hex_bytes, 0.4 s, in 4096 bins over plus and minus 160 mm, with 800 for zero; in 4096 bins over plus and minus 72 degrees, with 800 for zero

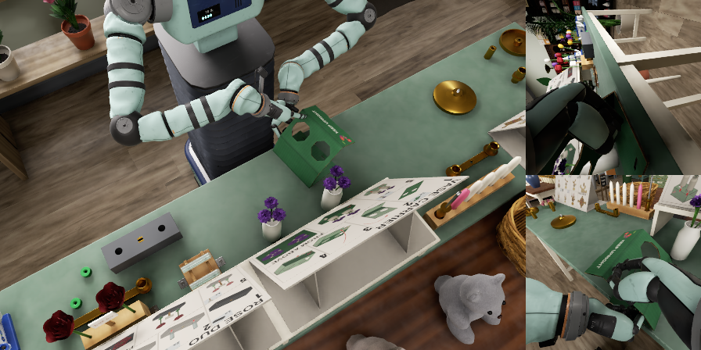R 53 981 741, 27 69 67, 77 26 -58, 0, tips 28 65 80, 24 93 102, 4 34 53. L 58 1089 699, 41 68 -61, 77 9 63, 0, tips 18 -37 68, 14 -43 105, 5 -36 62. Base. Camera 1962, -2 88 47, 100 2 0

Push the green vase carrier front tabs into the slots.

8C088095C7FD7E980AFFF80080080080680F7F2800800800800800800800800800FFF80080080080480F7F9800800800800800800
